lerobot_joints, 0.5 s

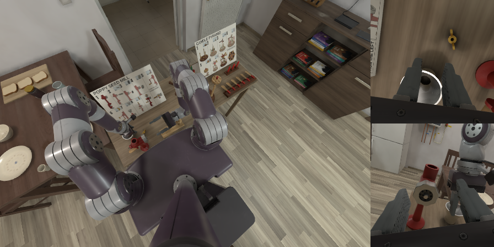R joints 12 75 25 102 -101 -85 132, 294 -16 200, -1 100 -1, 89 1 46, 70. L joints -6 52 26 103 -33 -14 134, 414 119 90, 16 -15 -97, -98 -8 -15, 32. Torso joints 842. Base. Camera -11 -32 911, 30 -20 -93, -56 -83 0
{"right_j1.pos": 12.0, "right_j2.pos": 74.6, "right_j3.pos": 24.6, "right_j4.pos": 101.8, "right_j5.pos": -101.5, "right_j6.pos": -85.2, "right_j7.pos": 131.9, "right_grip.pos": 75, "left_j1.pos": -6.4, "left_j2.pos": 52.4, "left_j3.pos": 25.9, "left_j4.pos": 102.9, "left_j5.pos": -33.4, "left_j6.pos": -13.9, "left_j7.pos": 133.7, "left_grip.pos": 34, "t1.pos": 841.6, "forward.pos": 0.0, "left.pos": 0.0, "turn_left.pos": 0.0}

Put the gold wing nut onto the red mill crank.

{"right_j1.pos": 12.0, "right_j2.pos": 74.6, "right_j3.pos": 24.6, "right_j4.pos": 101.8, "right_j5.pos": -101.4, "right_j6.pos": -85.2, "right_j7.pos": 131.9, "right_grip.pos": 75, "left_j1.pos": -17.8, "left_j2.pos": 58.8, "left_j3.pos": 25.1, "left_j4.pos": 87.3, "left_j5.pos": -14.3, "left_j6.pos": 11.6, "left_j7.pos": 136.2, "left_grip.pos": 34, "t1.pos": 841.7, "forward.pos": 0.1, "left.pos": 0.0, "turn_left.pos": 0.0}
